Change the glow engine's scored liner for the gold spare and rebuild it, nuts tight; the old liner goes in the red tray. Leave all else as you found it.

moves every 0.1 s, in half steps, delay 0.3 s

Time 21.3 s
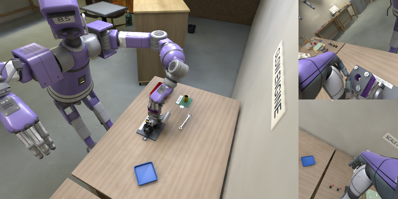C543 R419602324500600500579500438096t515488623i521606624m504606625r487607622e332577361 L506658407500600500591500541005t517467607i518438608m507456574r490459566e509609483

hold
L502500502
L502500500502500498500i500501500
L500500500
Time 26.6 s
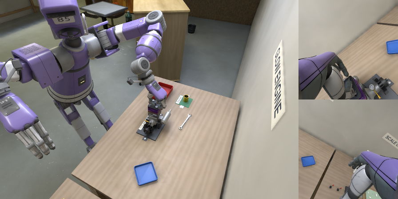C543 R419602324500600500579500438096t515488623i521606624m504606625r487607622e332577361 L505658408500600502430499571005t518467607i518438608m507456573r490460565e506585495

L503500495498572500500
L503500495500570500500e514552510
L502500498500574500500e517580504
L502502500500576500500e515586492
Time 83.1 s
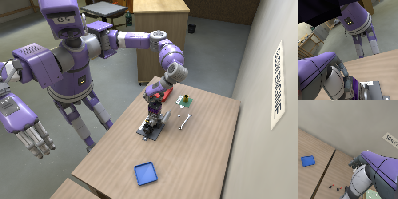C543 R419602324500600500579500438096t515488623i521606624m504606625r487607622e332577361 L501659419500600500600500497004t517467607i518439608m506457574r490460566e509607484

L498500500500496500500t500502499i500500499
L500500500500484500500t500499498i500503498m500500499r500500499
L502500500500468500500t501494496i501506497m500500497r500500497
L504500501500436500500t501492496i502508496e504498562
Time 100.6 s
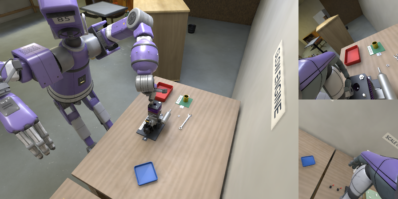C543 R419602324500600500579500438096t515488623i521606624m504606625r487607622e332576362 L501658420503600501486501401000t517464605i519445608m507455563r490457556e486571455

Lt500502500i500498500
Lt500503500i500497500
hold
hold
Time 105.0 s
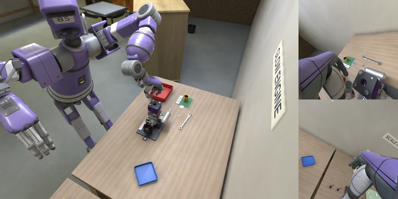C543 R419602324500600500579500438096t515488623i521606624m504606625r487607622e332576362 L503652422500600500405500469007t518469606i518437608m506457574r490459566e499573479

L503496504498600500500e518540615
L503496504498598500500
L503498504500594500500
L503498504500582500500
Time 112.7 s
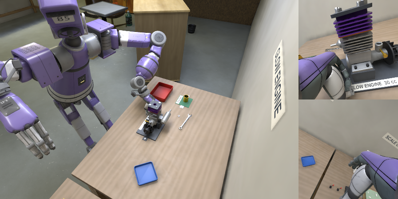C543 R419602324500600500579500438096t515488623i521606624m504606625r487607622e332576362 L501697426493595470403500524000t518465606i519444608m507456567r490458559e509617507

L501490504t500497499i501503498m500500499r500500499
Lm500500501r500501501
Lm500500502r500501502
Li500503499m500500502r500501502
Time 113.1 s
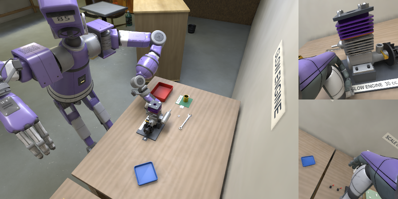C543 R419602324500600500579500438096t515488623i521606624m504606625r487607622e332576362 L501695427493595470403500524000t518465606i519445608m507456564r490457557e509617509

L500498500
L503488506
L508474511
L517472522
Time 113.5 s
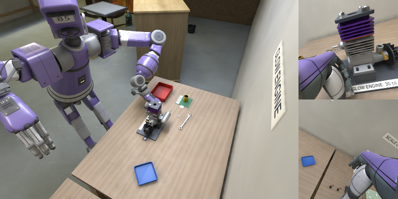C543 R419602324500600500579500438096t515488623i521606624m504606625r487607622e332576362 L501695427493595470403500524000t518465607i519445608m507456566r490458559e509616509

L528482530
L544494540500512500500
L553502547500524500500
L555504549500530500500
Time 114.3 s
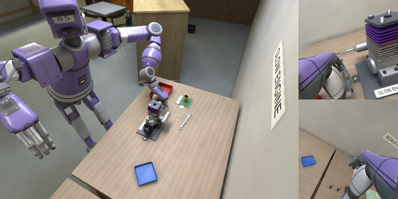C543 R419602324500600500579500438096t515488623i521606624m504606625r487607622e332576362 L514691440488595472408500540000t518465607i519445608m507456566r490458559e501612533

L506526503500502500500i500503498e503508494
L502522500t500497498
L498520500m500500501r500501501
L498514500
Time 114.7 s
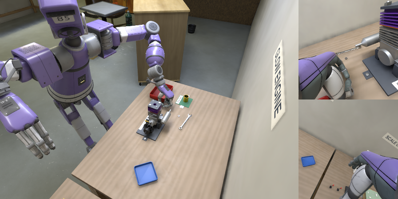C543 R419602324500600500579500438096t515488623i521606624m504606625r487607622e332576362 L519696444485595473412500548000t518465607i519445608m507456565r490457558e500614535

hold
hold
Lt500497499
Lt500499500i500501500
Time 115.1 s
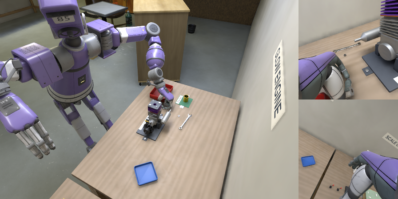C543 R419602324500600500579500438096t515488623i521606624m504606625r487607622e332576362 L519699444485595472412500548000t518465606i519445608m507456566r490458558e500615534

Lt500501500i500499500
hold
Lt500502500i500498500
Lt500503500i500497500
Lt500505500i499493500m500500502r500500501
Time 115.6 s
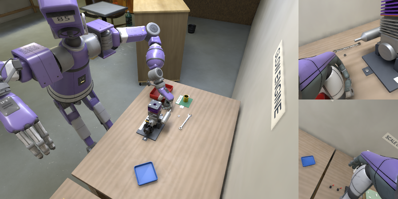C543 R419602324500600500579500438096t515488623i521606624m504606625r487607622e332576362 L519699444485595473412500548001t518466606i519444608m507456566r490458559e500615534

Lt500502500m500501505r500501504
Lm500500506r500501505
Li500499500m500500505r500501505
hold
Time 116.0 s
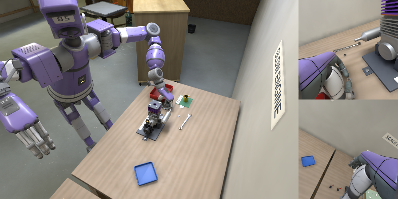C543 R419602324500600500579500438096t515488623i521606624m504606625r487607622e332576362 L519699444485595473412500548008t517470606i518437608m507457570r490459561e500615534

Lr500500502
Lm500500501
L502492502r500500501
L503484504
L503472504506500497500
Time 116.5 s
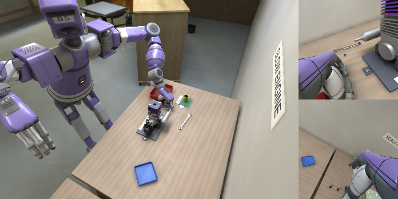C543 R419602324500600500579500438096t515488623i521606624m504606625r487607622e332576362 L519699444485595473412500548008t518470606i518437608m507456573r490460565e500615534

L500464500511502494500
L499462496513516492500
L497464494511532492500
L499462494511552490500
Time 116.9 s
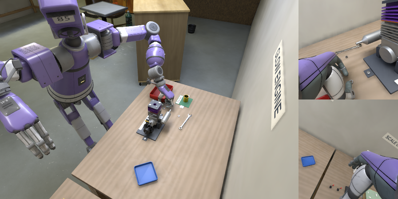C543 R419602324500600500579500438096t515488623i521606624m504606625r487607622e332576362 L520693445487596476412500548008t518470606i518437608m507456574r490460566e499613535

L499456492513570488500
L497452490512578484500
L497452490510576483500
L497454492508576483500e501490494
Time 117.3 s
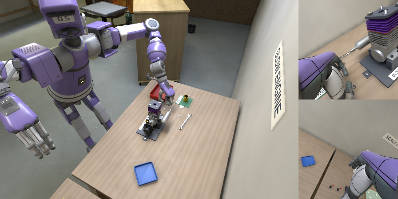C543 R419602324500600500579500438096t515488623i521606624m504606625r487607622e332576362 L519685444488599490435500576008t518470606i518437608m507456574r490460566e499607536

L497454494506578487500e502506498
L495456495503578492500e507516489
L495452495501582494500e511512480
L495446493499592496500e519502463
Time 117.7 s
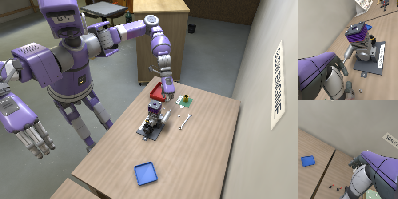C543 R419602324500600500579500438096t515488623i521606624m504606625r487607622e332576362 L519675443497600500483500599008t518470606i518437608m507456574r490460566e500605535

L497440490498602500500e530492435
L496442486500606502500e533488417
L494446483500608500500e533486401
L491456475502610500500e527484387
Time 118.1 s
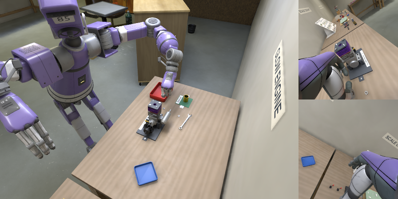C543 R419602324500600500579500438096t515488623i521606624m504606625r487607622e332576362 L519664442500600500547500588008t518470606i518437608m507456574r490460566e503605527

L487470465502606500500e520486376
L484484456502606500500e510484365
L481492448502608500500e499486359
L480496442502606498500e487490360
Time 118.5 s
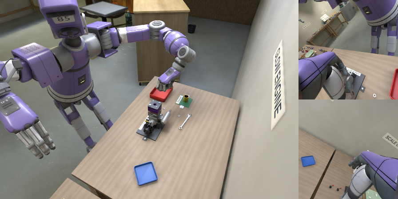C543 R419602324500600500579500438096t515488623i521606624m504606625r487607622e332576362 L516654435500600499598500520008t518470606i518437608m507456574r490460566e509602505

L478500440502604498500e474488370
L478502444502598498500e466480385
L483502450502588498500e463478406
L486500459500572498500e468478428
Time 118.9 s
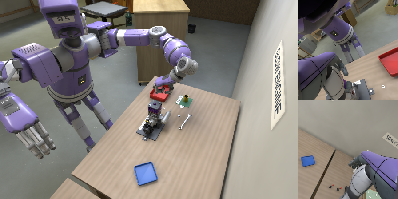C543 R419602324500600500579500438096t515488623i521606624m504606625r487607622e332576362 L512653425499600499589500454008t518470606i518437608m507456574r490460566e507600477

L490504469500554498500e473480451
L496514482500530498500
L497526492500514498500
L500526498
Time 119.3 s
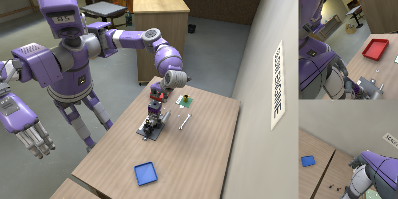C543 R419602324500600500579500438096t515488623i521606624m504606625r487607622e332576362 L509653416500600500552500415008t518470606i518437608m507456574r490460566e500596461

L500520500500502500500
L500510500
hold
hold
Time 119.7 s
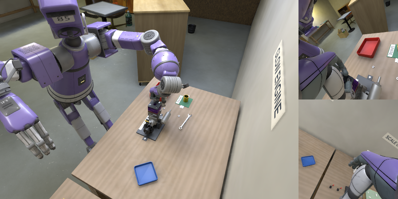C543 R419602324500600500579500438096t515488623i521606624m504606625r487607622e332576362 L509658415500600500547500412008t518470606i518437608m507456574r490460566e500598459

L500502502500498500500t500496500i500504500
L498502502500496500500t500495500i500505500
L498502502i501505500
L500500502500498500500i501505500
L500500500500498500500t500499500i501505500
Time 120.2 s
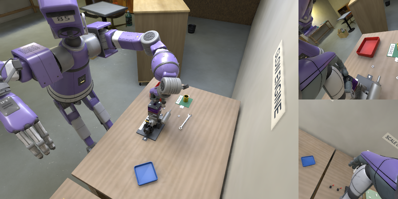C543 R419602324500600500579500438096t515488623i521606624m504606625r487607622e332576362 L509659415500600500547500412005t518468606i518439608m507456574r490460566e500598459

L500500500500494500500t500503500i500503500
L500500500500484500500t500499499i500503498r500500499
L502502498500468500500m500500498r500500498
L501502496500434500500t501496498i501504497m500500497r500500497e508506517
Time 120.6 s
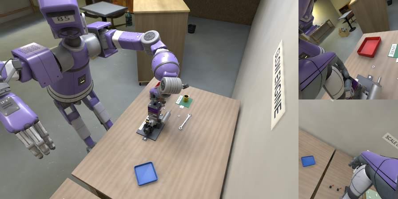C543 R419602324500600500579500438096t515488623i521606624m504606625r487607622e332576362 L509659415500600500549500413000t518465606i519444609m507456574r490460566e500598460

L503500495500402500500i501506497m500500497r500500497
L505500495500386500500t501496498m500500497r500500497
L506500497498382500500t500496499i501507497m500500497r500500497e532498585
L506500499498378500500t500496499i502508496m500500497
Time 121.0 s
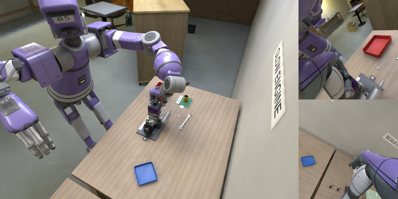C543 R419602324500600500579500438096t515488623i521606624m504606625r487607622e332576362 L509659415501600500576500435000t518465605i519443608m507456572r490460563e502600464

L506502499500380500500t500495498m500500497r500499498e523484610
L506502501500378500500i502509495m500500497r500499498
L506502501498382500500t500494497r500499498e505478614
L505502503498384500500t500493497i501510494m500499498r500499498e496464602
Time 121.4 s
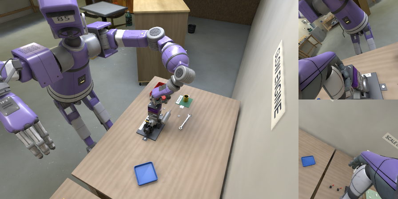C543 R419602324500600500579500438096t515488623i521606624m504606625r487607622e332576362 L509659414501600500599499514000t518464605i519444608m507456568r490460560e508598483

L505502503498386502500m500499498r500499498
L503502504498400502500e481440551
L503502504498410500500
L500502502500420500500
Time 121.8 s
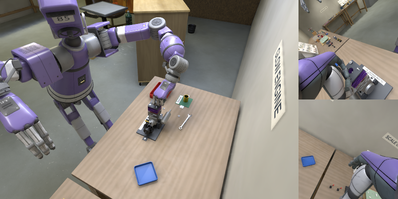C543 R419602324500600500579500438096t515488623i521606624m504606625r487607622e332576362 L510659414501600501555499584000t518464605i520444608m507456565r490458558e508591503

L501502504500436500500e467416476
L501502504500448500500e480454485
L498502502500456500500e493486495
L498502502500458500500e505510503
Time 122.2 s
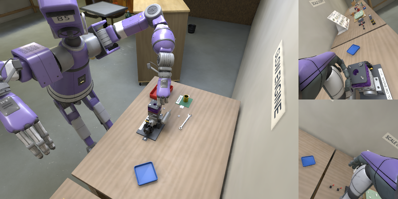C543 R419602324500600500579500438096t515488623i521606624m504606625r487607622e332576362 L510659415500600501495499600000t518465605i520444608m507455564r490458557e501574503

L498502502500456500500e511526509
L498504502500442500500e521548507
L498504502502414500500e529566488
L498502502500390500500e526560454
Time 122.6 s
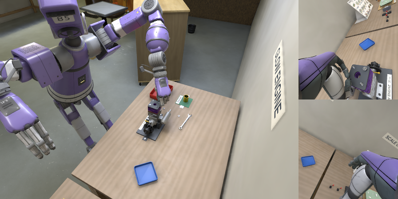C543 R419602324500600500579500438096t515488623i521606624m504606625r487607622e332576362 L510659415500600500463500593000t518465605i520444608m507455564r490458557e502574503

L498502502500382500500
L498502500500382500500
L498502500502380500500e489500390
L498504500502380500500e481500392
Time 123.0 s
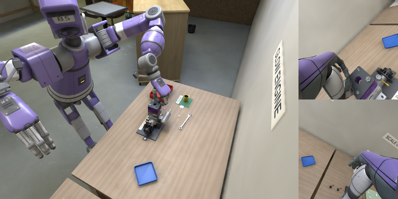C543 R419602324500600500579500438096t515488623i521606624m504606625r487607622e332576362 L510659416499600500415499552000t517465605i520444608m507455564r490458557e506584496

L498504500502382500500t502492496m500500499r500499499e476504398
L498504498502382500500
L498504498504382501500e477522422
L498504498502400502500e476506439
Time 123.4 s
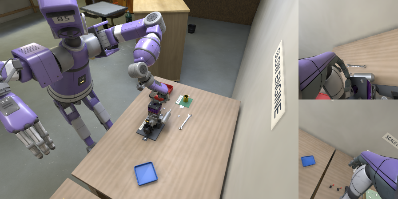C543 R419602324500600500579500438096t515488623i521606624m504606625r487607622e332576362 L510659416500600498409499459000t517465606i520445608m507455564r490457556e503584475

L500504498502444502500
hold
hold
hold
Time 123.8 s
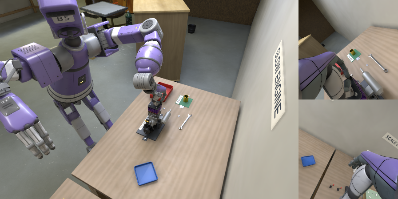C543 R419602324500600500579500438096t515488623i521606624m504606625r487607622e332576362 L509659416501600499451500413000t517465606i520445608m507455563r490457556e499585463

L500504498t502495498i500505497
L500502498500504502500t500499500i500501500
L500502498500512502500t500501500i500499500
L500502498500528502500t500502500i500498500
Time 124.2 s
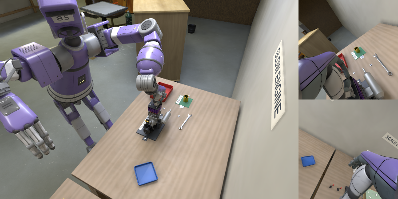C543 R419602324500600500579500438096t515488623i521606624m504606625r487607622e332576362 L509659416501600499453500412000t517465606i520445608m507455563r490457556e498585463

L500498500500562500500t500503500i500497500
L500496502500594500500e509468549
L500496502502610500500t500501500i500497500m500500501r500501501
L502498502502612500500t501499501i499497500m500501505r500502505
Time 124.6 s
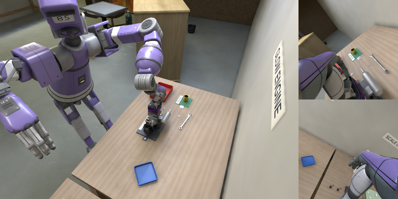C543 R419602324500600500579500438096t515488623i521606624m504606625r487607622e332576362 L509658416500600499427500432004t517467605i520442608m507455563r490457556e499584466

L504498501500614500500t501499501m500502507r500503506e521490594
L504502501500612502500i499499500m499501507r500502506
L502500500500614502500i499500500m499500506r500501505e522524614
L502502500498614502500r500500504
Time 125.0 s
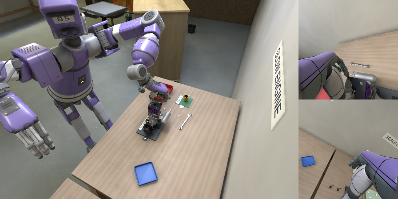C543 R419602324500600500579500438096t515488623i521606624m504606625r487607622e332576362 L510658416500600500400500496005t517467606i519439608m507457567r490459560e503579482

L502500500498608500500
L504500499498600500500m500500501
L504502499500588502500e497508549
L504500497500578502500
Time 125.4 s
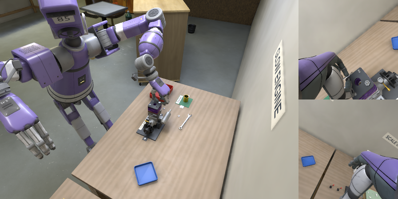C543 R419602324500600500579500438096t515488623i521606624m504606625r487607622e332576362 L510658416500600501430499571004t517467607i518439608m506457573r490460565e506585504

L503498495498574500500e504524516
L504500497498572500500e512554515
Re502498500 L504502499500574500500e514572502
L502502498500576500500e515578490
